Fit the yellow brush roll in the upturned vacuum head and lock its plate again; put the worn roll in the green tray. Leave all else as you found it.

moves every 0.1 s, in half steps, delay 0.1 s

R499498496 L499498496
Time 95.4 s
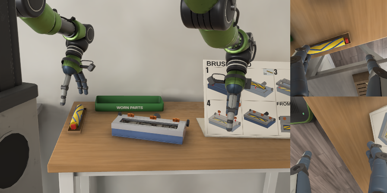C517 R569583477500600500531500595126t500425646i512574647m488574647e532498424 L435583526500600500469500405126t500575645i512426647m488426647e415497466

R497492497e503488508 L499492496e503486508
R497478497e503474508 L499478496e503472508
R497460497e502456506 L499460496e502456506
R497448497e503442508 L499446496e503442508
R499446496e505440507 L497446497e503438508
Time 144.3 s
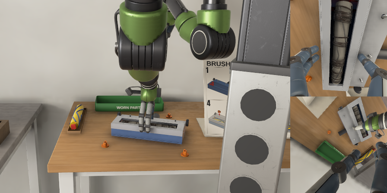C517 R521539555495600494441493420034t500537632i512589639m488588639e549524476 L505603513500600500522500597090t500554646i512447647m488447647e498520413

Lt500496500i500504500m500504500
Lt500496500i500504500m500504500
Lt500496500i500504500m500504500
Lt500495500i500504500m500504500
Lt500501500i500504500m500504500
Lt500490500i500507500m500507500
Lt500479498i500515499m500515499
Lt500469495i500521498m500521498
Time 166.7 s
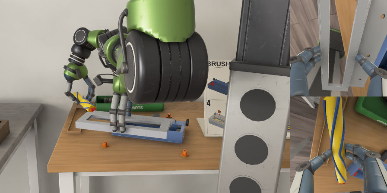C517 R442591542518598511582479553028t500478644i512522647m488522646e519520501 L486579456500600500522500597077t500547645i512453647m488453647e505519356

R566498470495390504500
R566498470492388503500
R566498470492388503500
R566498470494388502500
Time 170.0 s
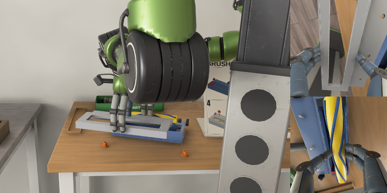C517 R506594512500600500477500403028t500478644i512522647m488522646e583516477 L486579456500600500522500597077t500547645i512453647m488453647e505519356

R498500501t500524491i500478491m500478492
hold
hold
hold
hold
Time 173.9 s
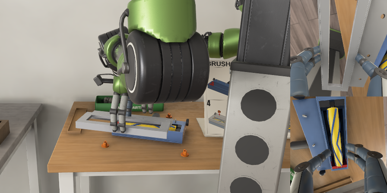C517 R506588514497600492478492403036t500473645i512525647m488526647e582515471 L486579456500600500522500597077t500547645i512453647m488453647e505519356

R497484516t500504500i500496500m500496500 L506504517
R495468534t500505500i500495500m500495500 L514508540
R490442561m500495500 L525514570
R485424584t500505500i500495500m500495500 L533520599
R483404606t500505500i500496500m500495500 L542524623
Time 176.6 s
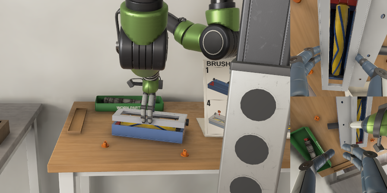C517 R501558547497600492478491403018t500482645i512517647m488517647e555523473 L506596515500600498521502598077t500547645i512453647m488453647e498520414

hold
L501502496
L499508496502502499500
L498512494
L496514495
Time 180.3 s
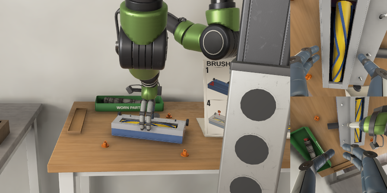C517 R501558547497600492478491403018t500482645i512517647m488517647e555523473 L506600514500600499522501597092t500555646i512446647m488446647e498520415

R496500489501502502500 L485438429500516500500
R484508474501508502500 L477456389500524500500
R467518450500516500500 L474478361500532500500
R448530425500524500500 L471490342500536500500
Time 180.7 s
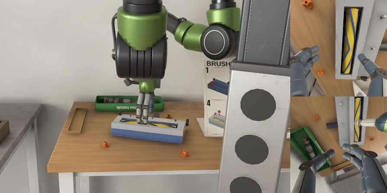C517 R500559545496600492476491403018t500482645i512517647m488517647e556523473 L503592504500600499530501595092t500555646i512446647m488446647e497523404

R432540403500532500500 L469496337500538500500
R417546385500540500500 L469498335500538500500
R410550373500544500500 L469500335498538501500
R406550366501546504500 L469500335498538501500
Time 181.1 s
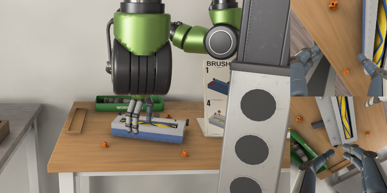C517 R489565531495600493460492409018t500482645i512517647m488517647e558523476 L498591479499600500548501587092t500555646i512446647m488446647e497524382

R407550363500544511500 L469500337498538501500
R406548361499542522500 L469500337500538500500
R408546361494540532500 L472504349499536498500
R409542358489540536500 L476514368500532500500
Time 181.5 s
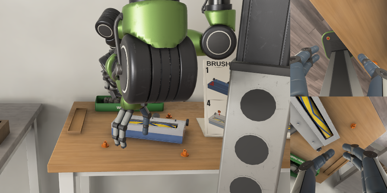C517 R474573511488599496441490420018t500482645i512517647m488517647e555524483 L492591454499600499565501576092t500555646i512446647m488446647e503521361

R411542358484542533500 L484526402498524501500
R411540358478546529500 L491536439
R411540358474550522500 L496536472
R411540358472552516500 L499526490
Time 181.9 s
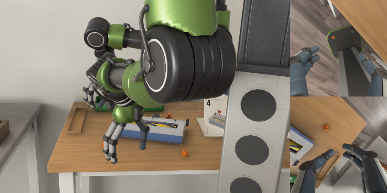C517 R460579490470595495428474436018t500482645i512517647m488517647e550524486 L490595439499600500574501567092t500555646i512446647m488446647e512517353

R408540356474548505500
R408540356478542497500
R406538355485534486500
R406540355490528478500
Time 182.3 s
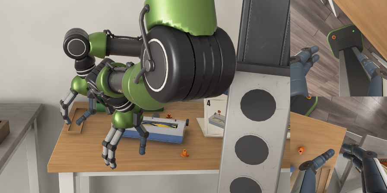C517 R445586469465594492416465459018t500482645i512517647m488517647e536524484 L489598439499600499574502567092t500555646i512446647m488446647e513517353

R416538364497520469500
R434532381504510463500
R452526402509502459500
R470524428509498465500
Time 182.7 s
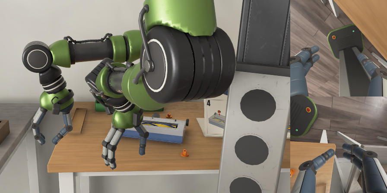C517 R433593449480598495407479469018t500482645i512517647m488517647e511518475 L489598439499600499574502567092t500555646i512446647m488446647e513517353

R482524449
R492520471502498489500
hold
hold
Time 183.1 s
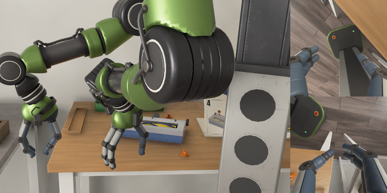C517 R429596441493600498406492467018t500482645i512517647m488517647e492506466 L489598439499600499574501567092t500555646i512446647m488446647e512517353

hold
hold
hold
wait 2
R503498503
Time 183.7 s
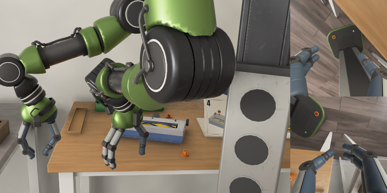C517 R429597440493600498406493467018t500482645i512517647m488517647e490505465 L489598439499600499574501567092t500555646i512446647m488446647e513517353

R506498504 L504500505
hold
hold
hold
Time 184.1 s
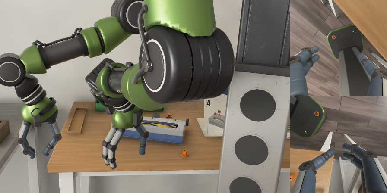C517 R430597441493600498406493467018t500482645i512517647m488517647e491505465 L489598439499600499574501567092t500555646i512446647m488446647e512517353

hold
R503496501 L503496501
R503484501e497482499 L503484501e501484502
R503468501e497464499 L503468501e501468502
R503452501e496448499 L503452501e501450502
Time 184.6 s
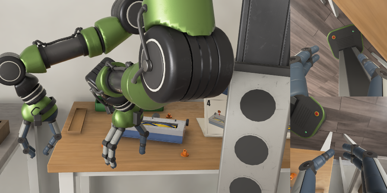C517 R430596441493600498406493467018t500482645i512517647m488517647e491505465 L489597439499600499574501567092t500555646i512446647m488446647e512517353

R503446501e496442499 L503448501e501446502
R503454501e497452499 L504456501e501454502
L504472499
hold
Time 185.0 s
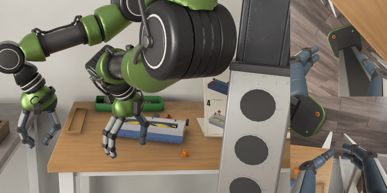C517 R430588441493600498406493467018t500482645i512517647m488517647e491498465 L489589439499600499574501567092t500555646i512446647m488446647e512510353

L502494499
hold
hold
hold
B500500498
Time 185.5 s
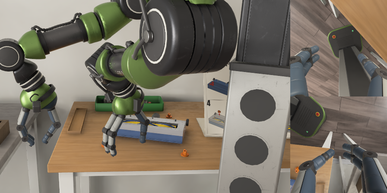C517 R430588441493600498406493467018t500482645i512517647m488517647e491496465 L489588439499600499574501567092t500555646i512446647m488446647e512508353

B497501487
B493502470
B489503453
B487503440
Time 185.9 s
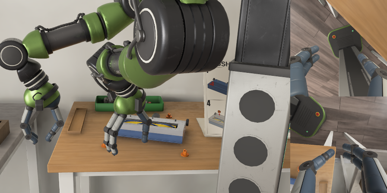C517 R431588446493600498404493472018t500482645i512517647m488517647e493496466 L491589440499600499578501563092t500555646i512446647m488446647e510508353

B485504434
B486504434
R503498501 B487504442
B490503455
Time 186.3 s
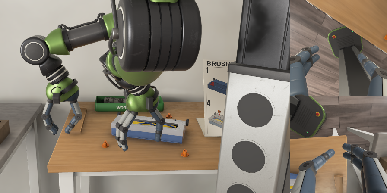C517 R442587461492600499401492490018t500482645i512517647m488517647e505496469 L499588445499600499588502548092t500555646i512446647m488446647e502508355

B494502473
hold
L501500502
hold
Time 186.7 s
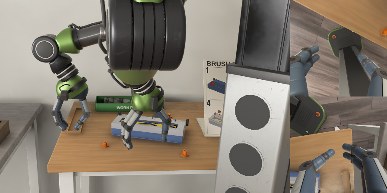C517 R446587466492600500400492497018t500482645i512517647m488517647e511496470 L502588446499600499591502542092t500555646i512446647m488446647e498508357

hold
hold
hold
hold
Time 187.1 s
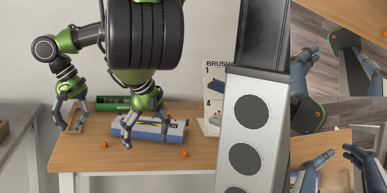C517 R445587466493600500400493497018t500482645i512517647m488517647e511496470 L502588446499600499591501542092t500555646i512446647m488446647e498508357

hold
hold
R515504514
R532508531
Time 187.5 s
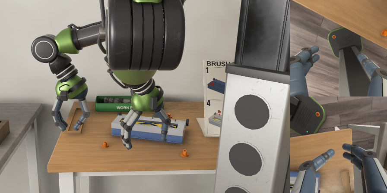C517 R445587466493600500400493496018t500482645i512517647m488517647e511496470 L502588446499600499591501542092t500555646i512446647m488446647e498508357

R556516555
R574522576501500502500
R591528595499500504500
R603534604
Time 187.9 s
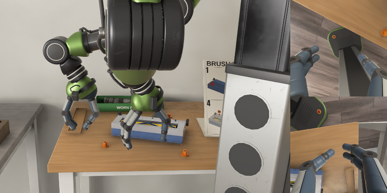C517 R453590474492600500400492496018t500482645i512517647m488517647e519501473 L502588446499600499591501542092t500555646i512446647m488446647e498508357

R596544595501500502500
R579552578501500497500
R552556551501500496500
R531554527
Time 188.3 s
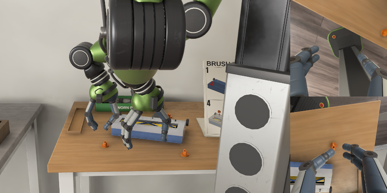C517 R467597488491600499400491496018t500482645i512517647m488517647e533508478 L502588446499600499591502542092t500555646i512446647m488446647e498508357

R512538511
hold
hold
hold
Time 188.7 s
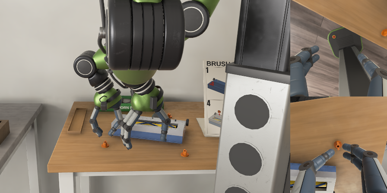C517 R469603490493600499400493496018t500482645i512517647m488517647e533508479 L502588446499600499591501542092t500555646i512446647m488446647e498508357

hold
R504514499
R502528499502498499500
R502538499
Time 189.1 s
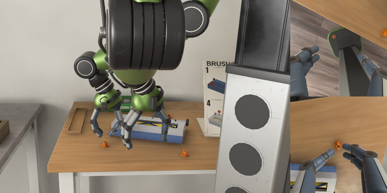C517 R469604490493600499400493496018t500482645i512517647m488517647e532508479 L502588446499600499591502542092t500555646i512446647m488446647e498508357

R500538500
R502536499
R502530499
R502522499
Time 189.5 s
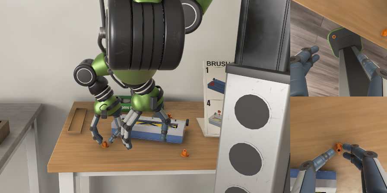C517 R469610490493600500400493496018t500482645i512517647m488517647e528506479 L502588446499600499591501542092t500555646i512446647m488446647e498508357

hold
hold
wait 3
Rt500504500i500495500m500495500
hold
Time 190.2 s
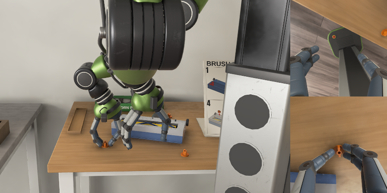C517 R469612490493600500400493495018t500482645i512517647m488517647e525504480 L502588446499600499591501542092t500555646i512446647m488446647e498508357

Rt500504500i500495500m500494500
Rt500504500i500495500m500494500
Rt500499500i500494500m500494500
Rt500501500i500498499m500498499
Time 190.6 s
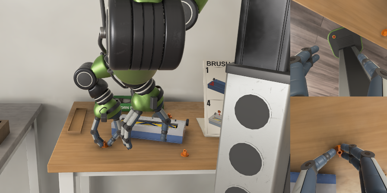C517 R469612490493600500400493495011t500485646i512513647m488513647e525504480 L502588446499600499591501542092t500555646i512446647m488446647e498508357

Rt500509497i500493497m500493497
Rt500517493i500488494m500487494
Rt500522489i500483492m500482492
hold
